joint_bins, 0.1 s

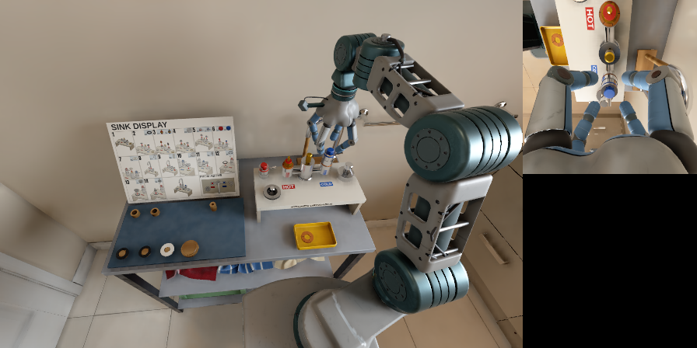R joints 69 -78 16 78 -2 85 55, 512 -92 262, 0 0 -100, 71 -71 0, 56, tips 0 -37 158, 38 0 158, 0 38 158, -38 0 157. Torso joints 578. Base. Head -5 50. Camera 17 156 726, 64 -6 -77, -9 -100 0

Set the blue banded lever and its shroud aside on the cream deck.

134 124 131 128 128 125 127 90 128 128 128 128 128 128 128 128 128 128 128 128 129 128 128 128 128 128
